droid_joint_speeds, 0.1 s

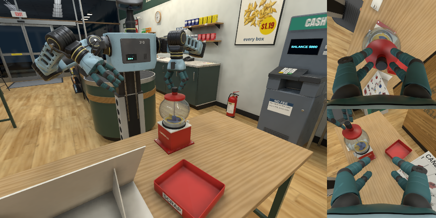R joints 32 63 -14 105 100 -77 54, 514 -261 386, 36 64 -68, 87 -49 0, 46, tips 19 -31 131, 19 31 131, -19 31 131, -19 -31 131. L joints 83 21 -76 90 -97 101 97, 480 44 321, 1 0 -100, 87 49 1, 37, tips 19 27 131, 19 -27 131, -19 -27 131, -19 27 131. Torso joints 774. Base. Camera 1100 -418 519, -78 49 -38, 53 85 -1

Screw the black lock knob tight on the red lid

[0.00, 0.00, 0.00, 0.00, 0.00, 0.00, 0.00, 0.59, 0.000, 0.000, 0.000, 0.000, 0.000, 0.000, 0.000, 0.000, 0.000, 0.000, 0.000, 0.000, -0.05, -0.08, 0.06, 0.03, -0.05, 0.05, 2.09, 0.67, 0.000, 0.000, 0.000, 0.000, 0.000, 0.000, 0.000, 0.000, 0.000, 0.000, 0.000, 0.000, 0.000, 0.000, 0.000, 0.00]
